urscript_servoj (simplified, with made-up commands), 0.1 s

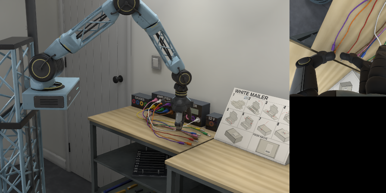R joints 9 47 17 104 -16 30 -58, 719 65 86, 2 7 -100, 25 96 8, 11, tips 0 -18 158, 30 122 159, 0 16 160, -30 125 157. Torso joints 655. Base. Camera 547 -1797 757, -1 97 -26, 100 1 1
servoj([0.1574, 0.8120, 0.2972, 1.8208, -0.2829, 0.5269, -1.0209])
rq_move(236)
set_thumb([0.000, -0.018, 0.158])
set_index([0.030, 0.122, 0.159])
set_middle([0.000, 0.016, 0.160])
set_ring([-0.030, 0.125, 0.157])
set_torso([0.655])
set_base([0.000, 0.000, 0.0000])

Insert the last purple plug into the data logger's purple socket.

servoj([0.1650, 0.8077, 0.2920, 1.8307, -0.2814, 0.5221, -1.0184])
rq_move(235)
set_thumb([0.000, -0.019, 0.158])
set_index([0.030, 0.126, 0.156])
set_ring([-0.030, 0.124, 0.157])
set_base([0.000, 0.000, -0.0003])
